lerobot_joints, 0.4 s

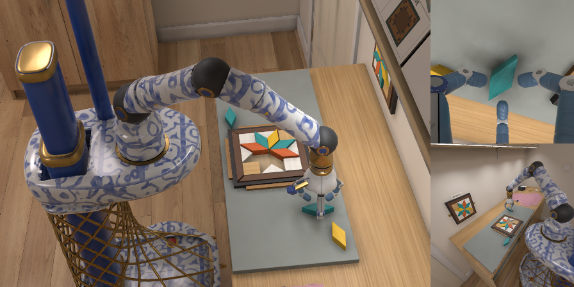R joints 39 49 21 86 -21 49 -94, 544 -222 848, 0 0 -100, 11 99 0, 47, tips 0 -31 133, 27 16 133, -27 16 133. Torso joints 529. Base. Camera 283 -1316 2230, 0 70 -71, 100 -6 -7
{"j1.pos": 38.8, "j2.pos": 48.7, "j3.pos": 21.4, "j4.pos": 86.3, "j5.pos": -21.2, "j6.pos": 48.8, "j7.pos": -93.6, "grip.pos": 33, "thumb_x.pos": 0.0, "thumb_y.pos": -31.3, "thumb_z.pos": 132.8, "index_x.pos": 27.3, "index_y.pos": 15.9, "index_z.pos": 132.6, "middle_x.pos": -26.9, "middle_y.pos": 16.0, "middle_z.pos": 132.9, "t1.pos": 529.0, "forward.pos": 0.0, "left.pos": 0.0, "turn_left.pos": 0.0}

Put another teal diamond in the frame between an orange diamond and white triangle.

{"j1.pos": 38.5, "j2.pos": 49.7, "j3.pos": 21.0, "j4.pos": 86.6, "j5.pos": -21.6, "j6.pos": 47.5, "j7.pos": -93.3, "grip.pos": 33, "thumb_x.pos": 0.0, "thumb_y.pos": -32.2, "thumb_z.pos": 132.0, "index_x.pos": 26.8, "index_y.pos": 15.8, "index_z.pos": 132.6, "middle_x.pos": -26.8, "middle_y.pos": 15.9, "middle_z.pos": 133.0, "t1.pos": 529.0, "forward.pos": 0.0, "left.pos": 0.0, "turn_left.pos": 0.0}
